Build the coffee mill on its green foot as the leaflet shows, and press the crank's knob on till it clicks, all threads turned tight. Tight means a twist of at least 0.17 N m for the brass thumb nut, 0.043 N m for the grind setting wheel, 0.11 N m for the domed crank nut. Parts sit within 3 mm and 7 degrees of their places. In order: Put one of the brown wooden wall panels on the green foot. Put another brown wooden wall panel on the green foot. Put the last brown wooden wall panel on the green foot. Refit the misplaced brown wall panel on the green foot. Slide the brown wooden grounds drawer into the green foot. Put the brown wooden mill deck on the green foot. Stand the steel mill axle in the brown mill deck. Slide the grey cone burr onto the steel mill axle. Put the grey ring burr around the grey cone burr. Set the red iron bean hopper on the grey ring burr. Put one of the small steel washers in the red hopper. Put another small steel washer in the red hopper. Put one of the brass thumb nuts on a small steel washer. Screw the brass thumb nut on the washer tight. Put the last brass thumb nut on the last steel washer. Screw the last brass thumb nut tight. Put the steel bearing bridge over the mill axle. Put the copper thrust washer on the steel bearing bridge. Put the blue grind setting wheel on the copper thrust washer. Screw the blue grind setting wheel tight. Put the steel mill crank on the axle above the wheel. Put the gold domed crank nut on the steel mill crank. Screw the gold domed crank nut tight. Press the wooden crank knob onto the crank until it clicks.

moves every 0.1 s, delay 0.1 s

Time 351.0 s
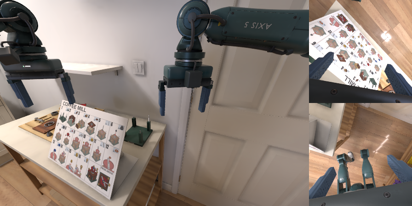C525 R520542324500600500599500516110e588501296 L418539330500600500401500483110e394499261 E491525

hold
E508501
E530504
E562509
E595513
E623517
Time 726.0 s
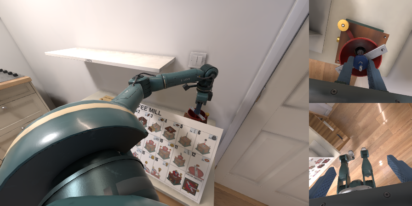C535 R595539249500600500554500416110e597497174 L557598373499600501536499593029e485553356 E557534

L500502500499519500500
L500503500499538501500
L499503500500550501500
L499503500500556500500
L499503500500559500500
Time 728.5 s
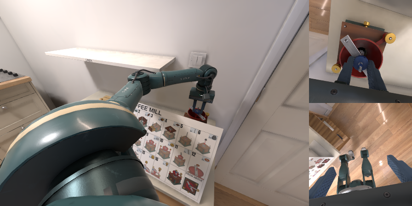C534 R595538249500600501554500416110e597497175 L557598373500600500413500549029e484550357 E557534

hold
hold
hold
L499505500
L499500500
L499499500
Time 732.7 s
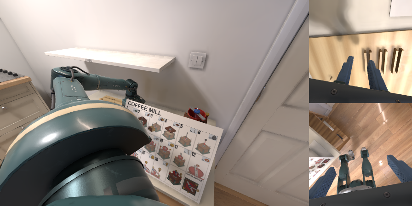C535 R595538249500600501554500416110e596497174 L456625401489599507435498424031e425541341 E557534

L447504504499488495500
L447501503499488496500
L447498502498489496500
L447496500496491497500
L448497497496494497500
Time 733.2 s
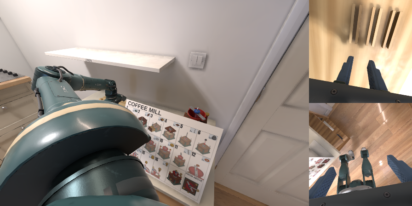C535 R595538249500600501554500416110e597497175 L427626402497600503453501412031e418538335 E557534

L451499494497496498500
L460502493498497499500
L473504494e496506496
L487503497e497505497
L495501499
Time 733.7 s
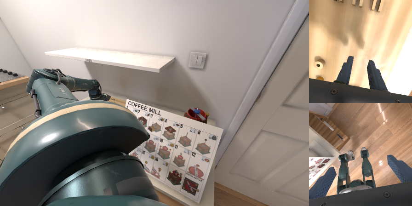C535 R595538249500600501554500416110e597497174 L407626399500600498458498409031e416540333 E557534

hold
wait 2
B498503500
L501500500 B494509500
B490516500
B486521500
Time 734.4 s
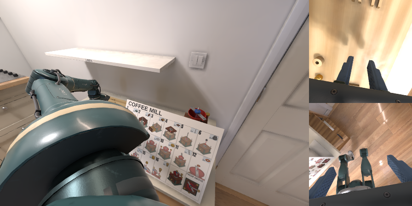C535 R595539249500600501554501416110e596497175 L406626399499600498458498409031e415540333 E557534

B483526501
B481530501
B479533500
B478535500
B477535500
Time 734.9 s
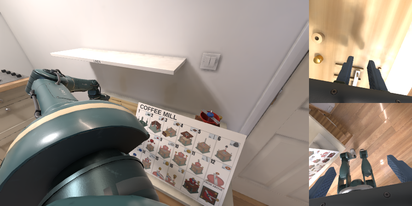C535 R595538249500600501554500416110e596497175 L407626399500600498458498409031e416540332 E557534

B477535501
B479533501
B481530501
B483526500
B486521500
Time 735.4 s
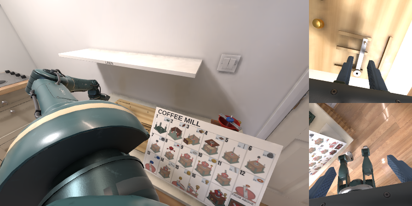C535 R595538249500600500554500416110e597497174 L407627399500600498458498409031e416540332 E557534

B490516500
B494509500
hold
hold
hold
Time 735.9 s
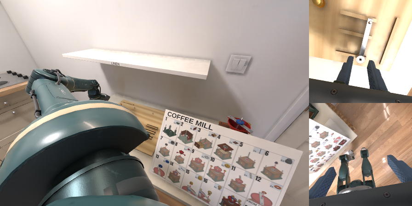C535 R595538249500600500554500416110e597497174 L407627399500600498458498409031e416540332 E557534

hold
hold
hold
hold
L496505501500501501500
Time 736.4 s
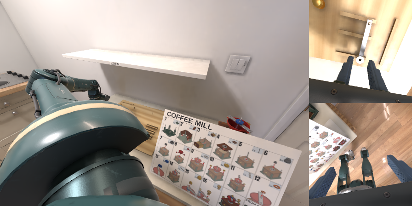C535 R595538249500600501554500416110e596497175 L407626399500600498458498409031e416540332 E557534

L493510502
L495515502500501501500
L498517500
L500515500
L500512500
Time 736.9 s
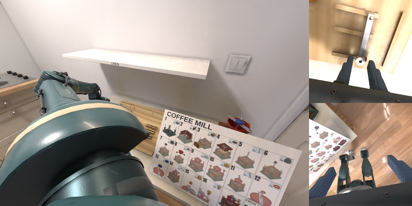C535 R595538249500600501554500416110e596497174 L405633399498600498457498410031e418542335 E557534

L500507500
hold
hold
L500500500501500500469
L500500500
hold
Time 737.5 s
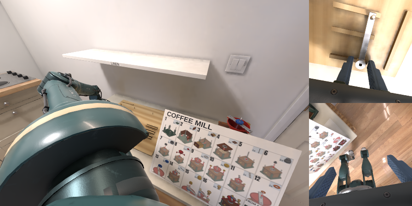C535 R595538249500600501554500416110e596497175 L405635400498600499457498410028e419543336 E557534

hold
hold
hold
L500491500
L503482500499499500500
L516481501500495500500
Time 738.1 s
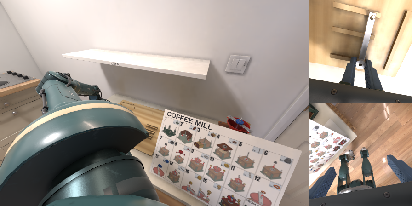C535 R595538249500600500554500416110e597497174 L405634399498600499457498410019e419543335 E557534

L531485503500491500500
L542490504500488500500
L547493504499487500500
L549494504500486499500
L549494504500486499500e507503508
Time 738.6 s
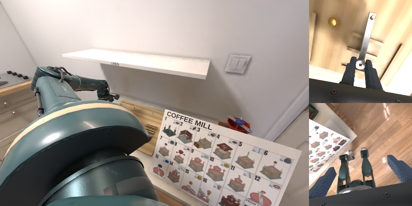C535 R595538249500600500554500416110e596497175 L421627401498600498472498404019e418538335 E557534

L547494504500486500500e508505508
L544495505500487500500e510507510
L535496503500490499500
L525497502500493499500
L512498501500496500500
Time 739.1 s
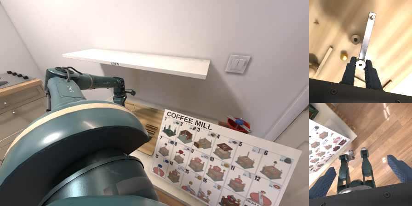C535 R595538249500600500554500416110e596497174 L445624404498600498495498400019e423540339 E557534

hold
L500500500
hold
hold
B502497500
B505492500
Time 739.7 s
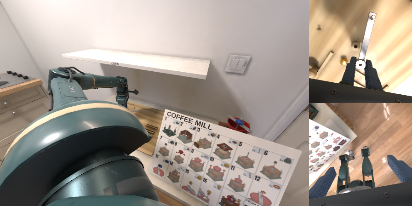C535 R595538249500600500554500416110e596497175 L448624404498600498499498400019e424541340 E557534

B508486500
B511481500
B514476500
B517472500
B519469500
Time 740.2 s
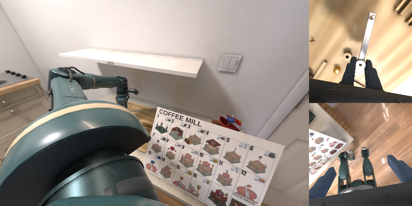C535 R595538249500600500554500416110e595497175 L448624404498600498499498400019e422541341 E557534

B520467500
B521465500
B521464500
B522463500
B521464500
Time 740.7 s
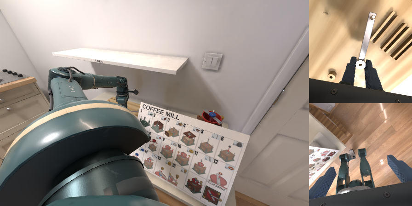C535 R595538249500600500554500416110e594497176 L448624404498600498499498400019e422541341 E557534

B520466499
B518469499
B517472500
B514477500
B511481500
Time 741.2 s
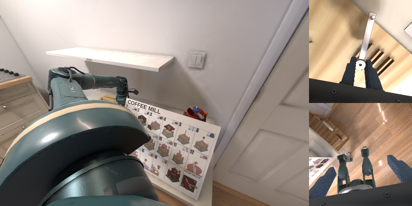C535 R595538249500600501554500416110e595497175 L448624404498600498499498400019e422541341 E557534

B508486500
B505491500
hold
hold
L502500501500499500500 B500500500
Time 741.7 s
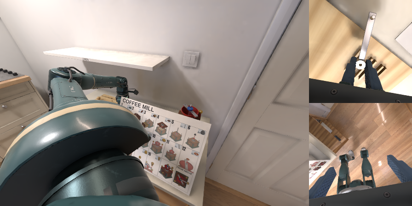C535 R595538249500600501554501416110e596497175 L448624404498600498499498400019e423541340 E557534

L513501504501494499500
L528501507501488497500
L542501510502481496500
L552500511503476495500
L556500507505475495500
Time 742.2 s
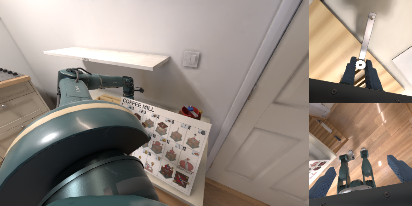C535 R595538249500600500554500416110e597497174 L462624407502600501521500402019e428543343 E557534

L557499501506477496500
L556497494506479498500
L555496489507480498500
L552494483508480497500
L549491477508480496500
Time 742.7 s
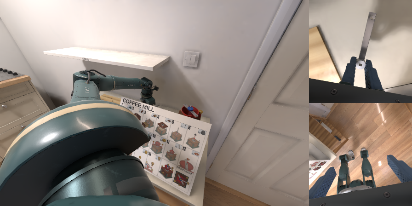C535 R595538249500600500554500416110e596497174 L491623406504599515558510419019e436546348 E557534

L546488472508479495500
L543485470507478494500
L540479469505479493500
L537473469503480493500
L533466471499483494500
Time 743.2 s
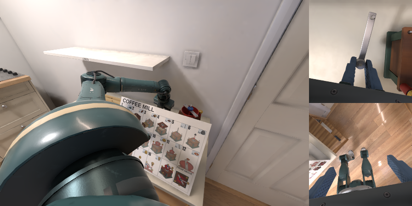C535 R595538249500600500554500416110e596497175 L515615391505595530584512448019e441548351 E557534

L530461474495486494500e519496508
L529457479491489496500e522494508
L530456484489491498500e531493510
L535460489487493500500e542496510
L539464494486495502500e552494510
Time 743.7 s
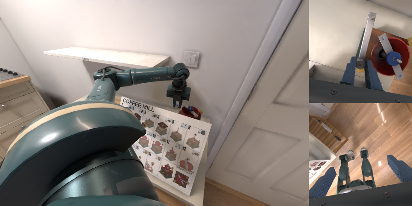C535 R595538249500600500554500416110e597497175 L532593379506598519595500468019e453546355 E557534

L538473498487497503500
L534482500490498503500
L522494501494498502500
L511502501497499501500
L503504501
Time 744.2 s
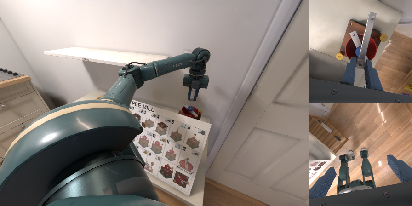C535 R595538249500600500554500416110e596497175 L548583378501600500596499473019e477544358 E557534

hold
L500501500501500500500
hold
L500502500
L499510501499499501500
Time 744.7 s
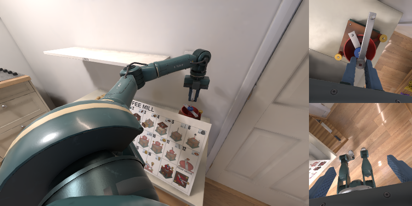C535 R595538249500600501554500416110e596497175 L549584378501600500596499473019e478544358 E557534

L499518501499499502500
L500518500499499502500
L500512500
L500506500
L500502500
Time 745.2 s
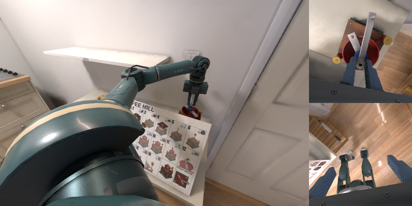C535 R595538249500600501554500416110e596497175 L549591379499600499597501474019e478546357 E557534

hold
hold
L500504500
L500508500500501500500
L500507500500507500500
L500504500500514500500
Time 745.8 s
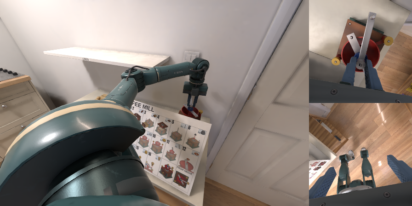C535 R595538249500600501554500416110e597497175 L549593379499600499596501473019e478547358 E557534

L500504500500520500500
L499504500500524501500
L499504500501525501500
L500503500501526501500
L500503501500526500500
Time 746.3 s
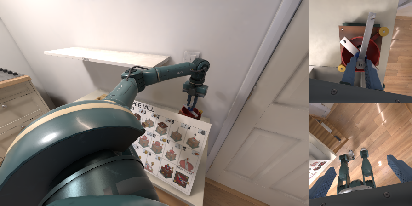C535 R595538249500600501554500416110e597497175 L549593379499600500578501438019e479547358 E557534

L500503501500526500500
L499502500500526501500
L500500500501526501500
L500499500501526500500
L500499500500525500500
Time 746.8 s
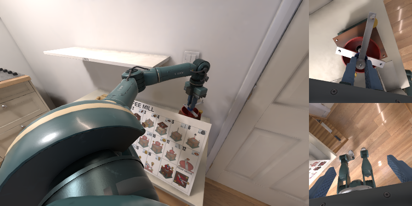C535 R595538249500600501554500416110e596497175 L549594379497600501540502408019e479547357 E557534

L500500500500525500500
L500500500500525500500
L500500500501525500500
L500500501501526500500
L500500501500526500500
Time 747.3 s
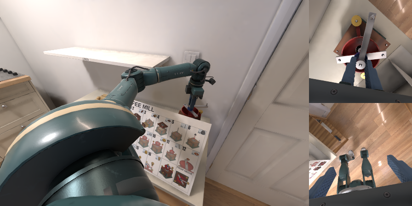C535 R595538249500600501554500416110e597497175 L549593379498600502494502400019e478547357 E557534

L500500500500524500500
L500500500500520500500
L500500500500515500500
L500500500500508500500
hold
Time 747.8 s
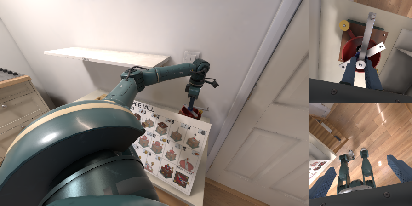C535 R595538249500600501554500416110e597497175 L549593379499600502458502409019e478547357 E557534

hold
L500503500499500500500e500498500
L500505500498500501500e502498500
L500506499
L500504500500500500510
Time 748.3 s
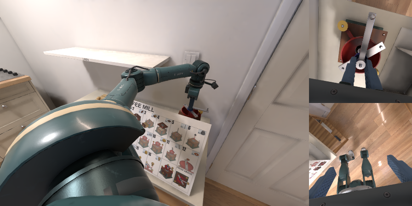C535 R595539249500600500554500416110e597497175 L549595379498600501458500409019e478547358 E557534

L500502500500500500507
hold
hold
hold
hold
L500490500
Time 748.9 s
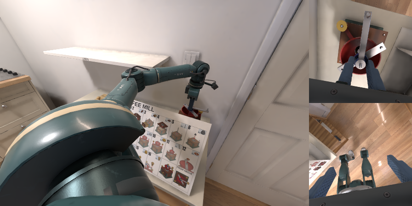C535 R595538249500600501554500416110e596497175 L549596379498600500458499409026e478547357 E557534

L500481500
L497482500502501499500
L492491500504501499500
L481501503509500499500
L471510505514499498504
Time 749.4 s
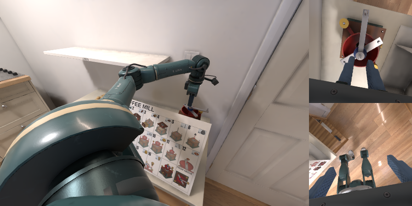C535 R595538249500600500554500416110e596497175 L547589379499600505457504410026e476545358 E557534

L461519507517495498500
L456525510518490498500
L455528514517484497500
L456527516514480495500
L455526518510477494500
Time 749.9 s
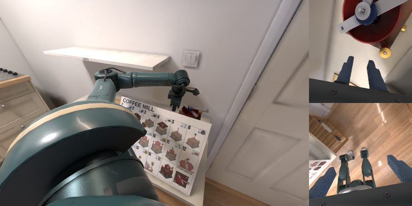C535 R595538249500600501554500416110e597497175 L525601384499593536474534410030e453547355 E557534

L454524519506476493500
L454522519503475492500
L455519521500474491500
L455517524497474491500
L456516526495475491500
